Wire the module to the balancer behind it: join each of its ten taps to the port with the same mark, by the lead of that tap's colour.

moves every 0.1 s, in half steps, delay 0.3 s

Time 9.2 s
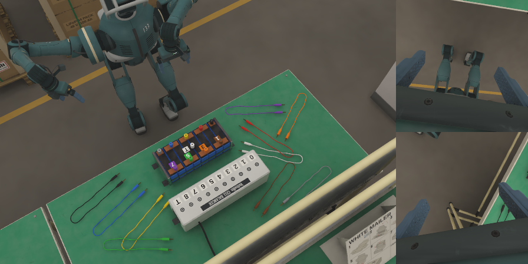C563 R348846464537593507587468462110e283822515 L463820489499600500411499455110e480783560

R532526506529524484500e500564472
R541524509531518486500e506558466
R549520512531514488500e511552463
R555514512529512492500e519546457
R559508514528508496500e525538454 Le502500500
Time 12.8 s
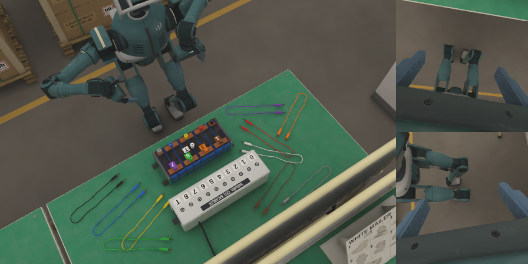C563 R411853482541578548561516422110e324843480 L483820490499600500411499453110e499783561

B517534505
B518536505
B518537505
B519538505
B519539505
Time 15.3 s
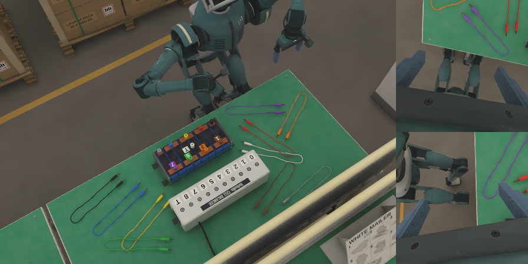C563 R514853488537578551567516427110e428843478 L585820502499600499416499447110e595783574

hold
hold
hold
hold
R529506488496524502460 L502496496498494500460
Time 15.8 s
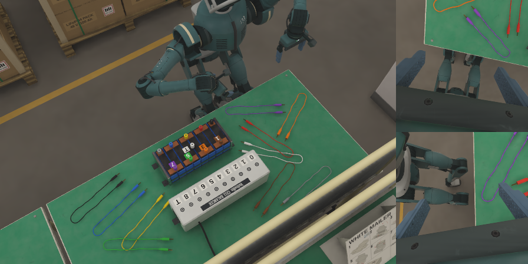C563 R515853487537578551567516427110e430843478 L586820502499600500416499446110e597783574

R562512474492548503460 L504490494498488500460
R587518464490566505460 L507486492498484500460
R597522459487578507460 L507486490496482500460
R599522455490584505460 L509488489496482502460
R599524457492584503462 L509486489498482502462
R595526459492580501500e574468477 L509488489498480500500
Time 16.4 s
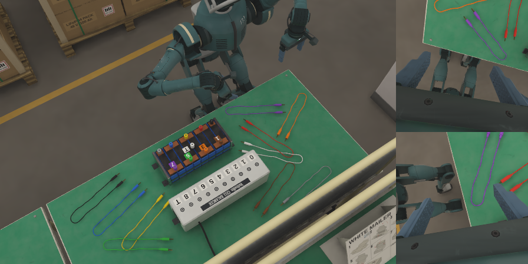C563 R530856482549582529534512407086e435841475 L587818500500600498421498439086e596783573

R589526462492578499500 L507490488498480500500
R585526464492578495500 L507492490498482502500e505508490
R583530466490578493500 L509494489498482502500e509510489
R581536466487580491500 L511494487498480502500e501508488
R579540468483582491500 L509496487498480504500e495506488
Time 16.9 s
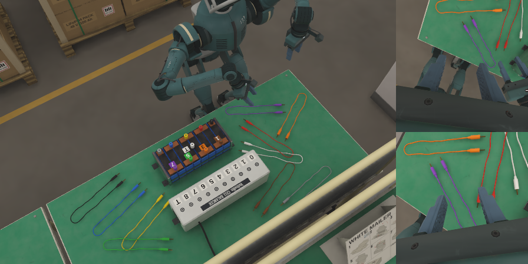C563 R555863471552584483461506408044e457834469 L590815497499600495433496425044e595784570

R574544469481584491500 L509500487500480504500
R568546473477584490500 L509502487500480504500
R558548476472584494500 L507506486500480504500
R550546480472582498500 L505510486502480506500
R535548480476570500500 L505514486502480506500
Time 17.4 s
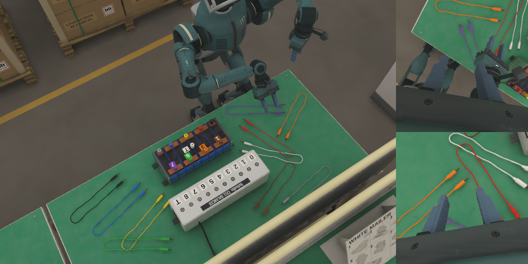C563 R577874462528575440409502459044e494832473 L592814494497600494449493414044e594786567

R524552480480560503500 L503518486502482506500
R509550481486544505500 L501516488502486506500
R497546482492524503500 L501512490502490504500
R493530483496510502500 L500506494500494502500
R497514492
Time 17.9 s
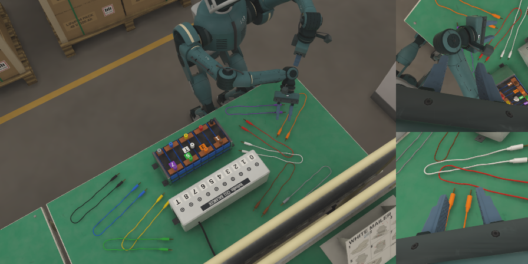C563 R587888456481560422403500523044e525844491 L593817490493600495465492407044e595789563

hold
L500500500
hold
hold
R494524494500498500493
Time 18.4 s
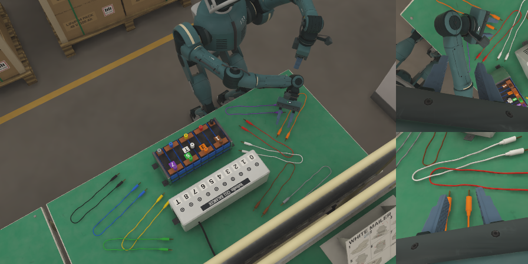C563 R587893454475557422405500530044e526847492 L594819489491599494469492405044e595789563

R489548487500496498485
R491556489500496498500
R494546494500496500500
R496532498
R500518500
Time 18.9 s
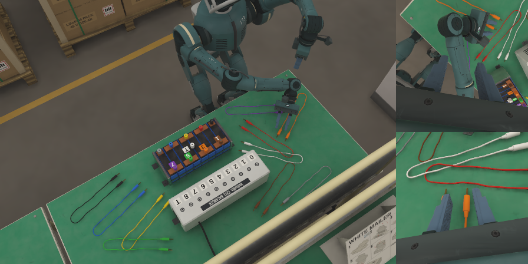C563 R585901452477557421404501528029e525851490 L594819489491599494469492405044e595789563

R500508500
hold
R500502500502500500472
hold
hold
hold
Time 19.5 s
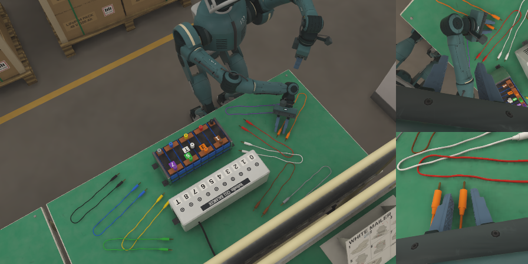C563 R585906452478557421404501527029e524853490 L594819489491599494469492405044e595789563

hold
hold
hold
hold
R496470498500496498500 L513520493501486508500
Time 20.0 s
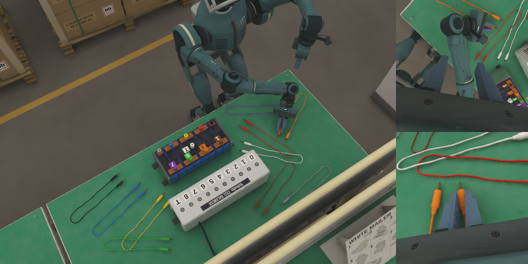C563 R585906452478558421404500527011e524853490 L594819489491599494469492405044e595789563

R490440495502488496500 L527544484501470516500e540526495
R475434486510472495500 L540568473500456526500
R459448481517458493500 L545584465500446534500
R453458483520456495500 L535598456499440538500e570558501
R457464487524460500500 L522604451495438540500e570558507
R463466489526468506500 L508606446493440542500e559554510
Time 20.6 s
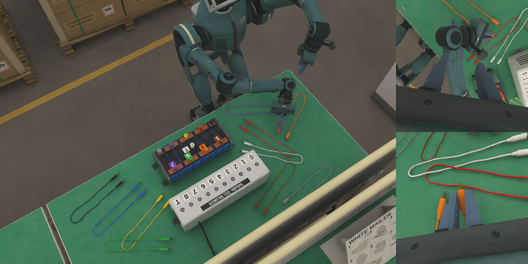C563 R581895450492562422401502512011e509842478 L600830485478597491495490401044e606797561

R467470492526474508500 L494606443491444541500e551554512
R468474494521476510500 L488604441487448539500e545556509
R468474496519476511500 L484604439483448537500e540558507
R470474496519478513500 L482602439480450533500e534558504
R470476496517478513500 L480600438478452528500e526560498
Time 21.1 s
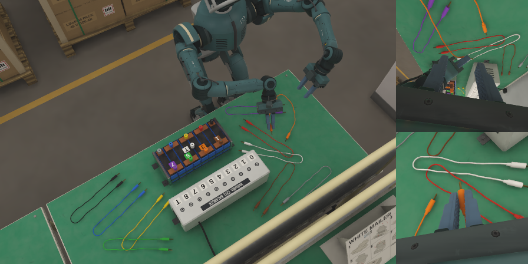C563 R570885447513578439402501480011e487835470 L603858470454583467551495414044e622813563

R472478498513478511500 L480598440478458521500e515564487
R474480498511480511500 L478594444481464515500e502564474
R480484499507486509500 L481572457487478507500
R488490499504492504500 L484548471494490502500
R494496500502496502500 L491522485
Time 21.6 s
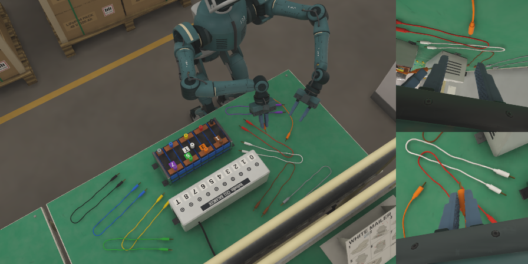C563 R562878446515587454409495460011e477832469 L599886454456561434583501445044e627830560

R498500500 L496508496
hold
hold
L495518490500500500490
L491534479500500500482
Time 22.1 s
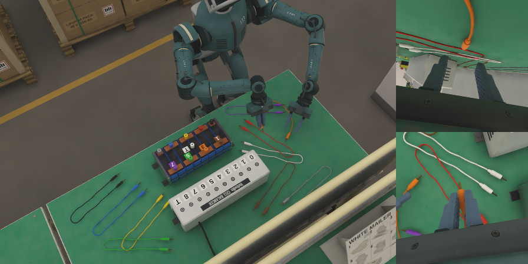C563 R560877446515589457411493454011e476832469 L596895449460557429587500452044e625835557

L491538481
L495530488
L498522494
L498514498
hold
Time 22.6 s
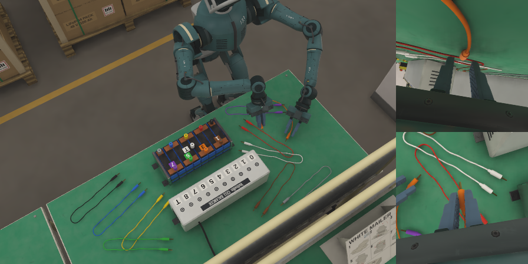C563 R560877446515589457411493454011e476832469 L595902445460558429587501451026e623842553

hold
hold
L500502500500500500474
hold
hold
hold
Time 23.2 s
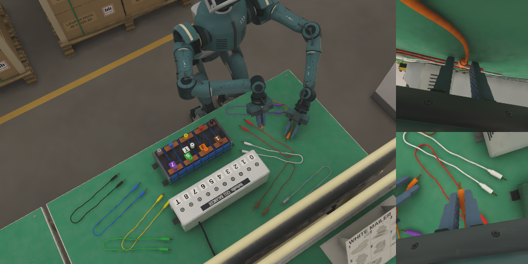C563 R560877446515589457411493454011e476832469 L595904445460557428587500452024e623843553

hold
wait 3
R489494487495492510500 L494470506502506498500
R478488474488482521500 L483438517504516494500
R468480466482476527500 L461420537507536486500
R465476461480470531500 L442424560510556479500
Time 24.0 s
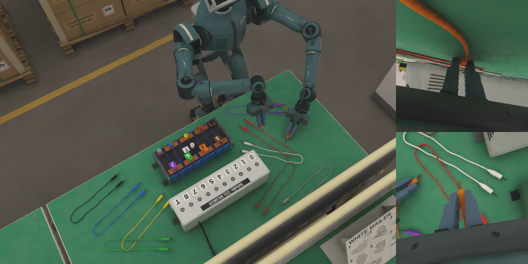C563 R559877446515589457412492454011e476831469 L595904445460558429587500451011e623841553

R463474461482466531500 L431430571510568473500e484434505
R465472463486466529500 L428440579508574471500e476438498
R464472467490466527500 L428446579504574466500e472444496
R466470471492464526500 L430450575501574464500e468448494
R466468475496464526500 L433452567497574464500e463450491
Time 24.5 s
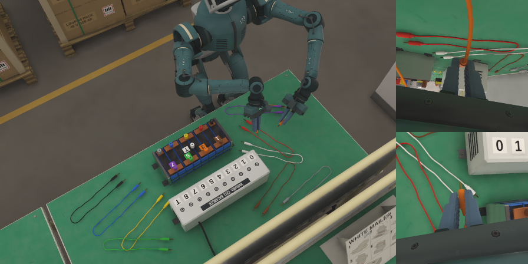C563 R551871436505584446433462436011e472827470 L581884459445570455557492418011e620824555

R465468479498466526500 L435456562493576463500e457452489
R469470486500466526500 L436458552488574465500e453454489
R471472490500466526500 L439460544486570467500e451456490
R476476492500472522500 L450466532488558471500
R484484495501482516500 L463476519489542479500
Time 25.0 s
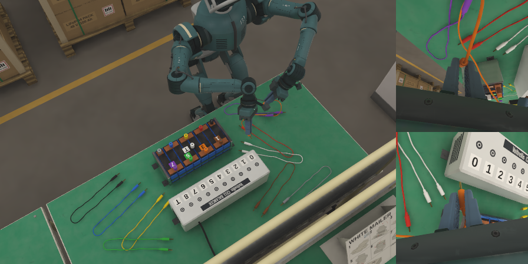C563 R541862429503582443468446422011e464823471 L563871477454588489486481403011e610810553

R492492497501490510500 L481488509493522489500
L494496502498508498500
hold
hold
hold
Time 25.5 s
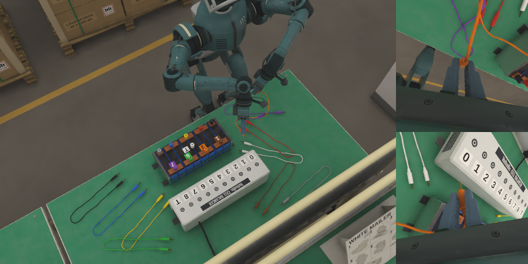C563 R537858427501583444492444418011e462821472 L552864484470595496445479419011e603804552

hold
R500500500
B500497502
B501493505
B502489507
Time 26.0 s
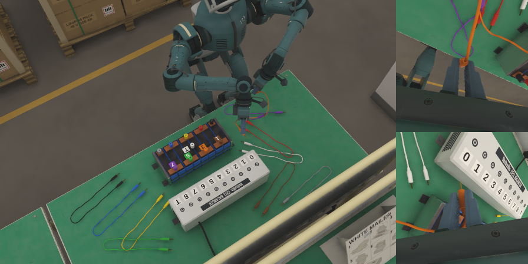C563 R537858427501583444492444418011e462821472 L552864483469595496445479419011e603804552

B502486510
B503483513
B503479515
L500500500 B504475517
B504472519
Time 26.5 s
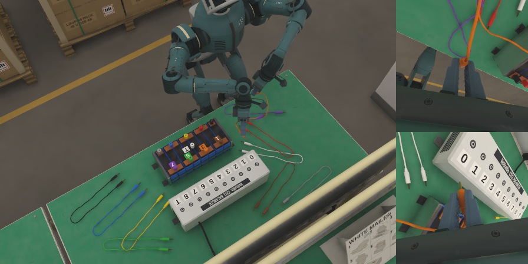C563 R537858424503583444494444417011e461821466 L551864481469595496447479417011e599804551

B505470521
B505468523
B506466525
B506465525
B506464526
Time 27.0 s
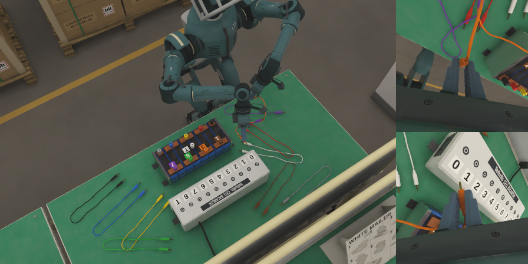C563 R537858417507582444500444417011e458821452 L547864474470595493454479414011e590804547

B506463527
B506462527
B506462527
B507463526
B507463526
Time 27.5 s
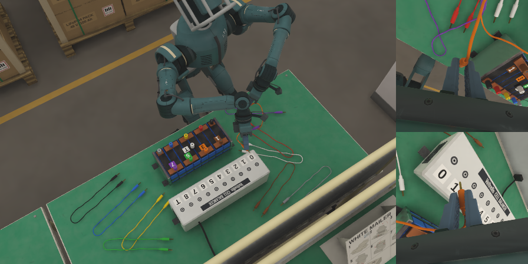C563 R539858406512583445509444418011e457821434 L544864465470595490462479410011e578804541

B506465525
B505467524
B505469522
B505471521
B504473519
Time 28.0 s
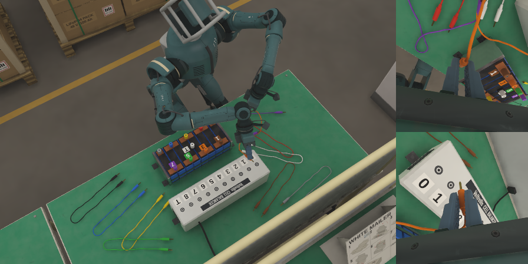C563 R542858396518583446517444419011e458821416 L541864454472595488471479406011e568804534

B503477517
B503480514
B503483511
B502487509
B501491507
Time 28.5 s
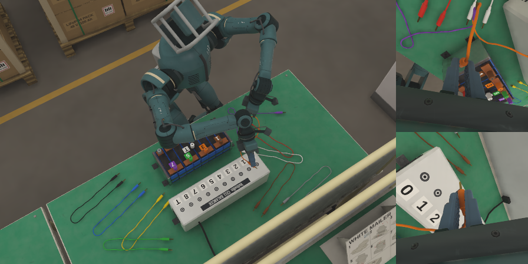C563 R545858389522583448523444420011e459821403 L539864447473595486478479405011e561804529

hold
hold
hold
hold
hold
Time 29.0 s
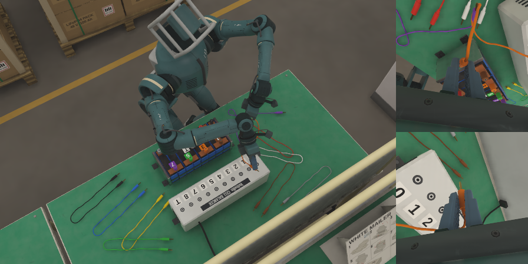C563 R546858386523583448525444421011e460821399 L539864444473595485481479404011e559804527

hold
R494494496497492510500 L484490503497518488500
R489488491493482520500 L466480506494538475500
R483484489490474525500 L450470502490554467500
R479482486488470531500 L442466494487564463500
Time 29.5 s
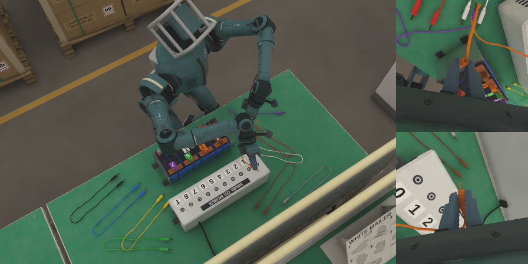C563 R546858386523583448526444421011e460821399 L539864445474595485479479404011e558803527

R479478484486470531500 L437464481483568463500e453464489
R479476486486472529500 L434464471479568464500e455468489
R479474486490472529500 L433466461474568470500e463480489
R477476486494472528500 L429466453470568474500
R477480486498472522500 L427472451466568477500
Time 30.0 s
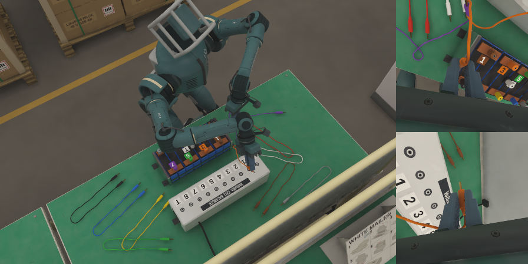C563 R541853383515581444558447438011e459817400 L524855442497598480426484434011e547794524

R471484488502472522500 L428480449463568481500
R462494495509480537500 L434488439465566485500
R456508501512492551500e523476516 L441496432471560490500e503532462
R461540509508504555500e540468527 L458526437482546495500e501542456
R467564512501512548500e548482526 L475556452492530497500
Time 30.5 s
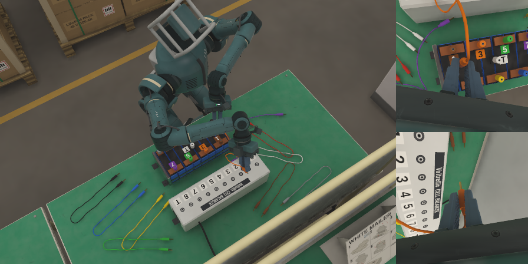C563 R534847379509583445583463458011e455815401 L504848429497588452400495496011e543795520

R481564507498512530500e537502513 L490562471496516500500
R494548504499506512500 L497546490
R498524502 L500526500
R500508502
R500502500
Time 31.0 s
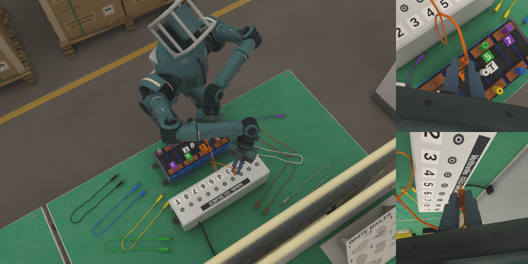C563 R525860381473582449588499453011e465812405 L496858416484582445404500528011e544805510

hold
hold
hold
R498516504 L498512498
R496532506 L494524496
R496536504 L494528498
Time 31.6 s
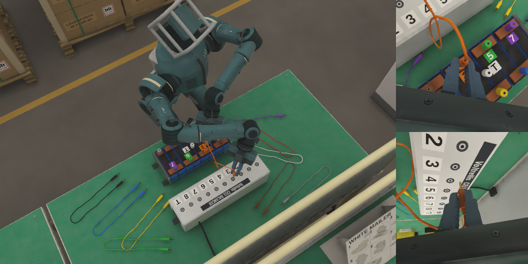C563 R525862381473582449588500453011e464813405 L496860417484582445404500528011e544805510

R498528502 L498524500
R500520500 L500516502
R500514498 L500512500
R500510500 L500512500
R500510500 L500512500
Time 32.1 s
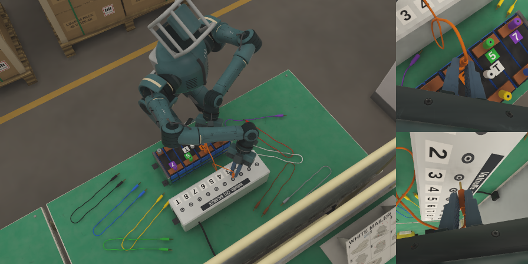C563 R524869382473582449588500453011e464816403 L496866416484582445404500528011e543807509

hold
hold
hold
hold
R500512500 L500510500
